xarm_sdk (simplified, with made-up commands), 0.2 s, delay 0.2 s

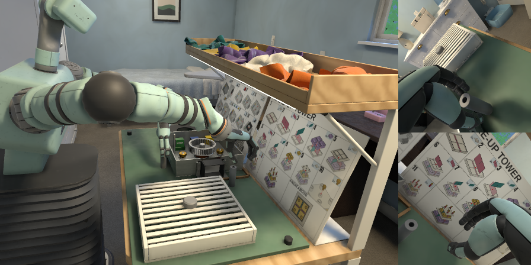R 638 -296 145, 24 0 -97, 97 0 24, 33, tips 13 17 104, 17 62 105, 4 62 105. L 436 -66 76, 0 0 -100, -1 100 0, 42, tips 12 -12 104, 18 -66 105, 3 -67 105. Base. Camera 296 -978 521, 27 89 -37, 96 -27 4
right.set_servo_cartesian([637.5, -295.8, 144.8, 166.2, 0.0, 90.2])
right.set_gripper_position(345)
right.move_thumb(13.0, 16.9, 104.1)
right.move_index(17.5, 62.1, 105.0)
right.move_middle(3.7, 62.4, 105.1)
left.set_servo_cartesian([436.2, -65.7, 75.8, -179.9, 0.0, -179.7])
left.set_gripper_position(441)
left.move_thumb(12.2, -11.9, 104.4)
left.move_index(17.8, -65.9, 105.2)
left.move_middle(3.1, -66.7, 105.2)
base.move(0.0, 0.0, 0.0)

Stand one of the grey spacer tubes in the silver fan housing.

right.set_servo_cartesian([637.6, -295.7, 144.7, 166.2, 0.1, 90.2])
right.set_gripper_position(347)
right.move_thumb(13.1, 16.6, 104.1)
right.move_index(17.4, 62.2, 105.0)
right.move_middle(3.7, 62.5, 105.1)
left.set_gripper_position(175)
left.move_thumb(12.5, -25.1, 104.4)
left.move_index(17.8, -52.1, 105.2)
left.move_middle(3.1, -52.8, 105.2)
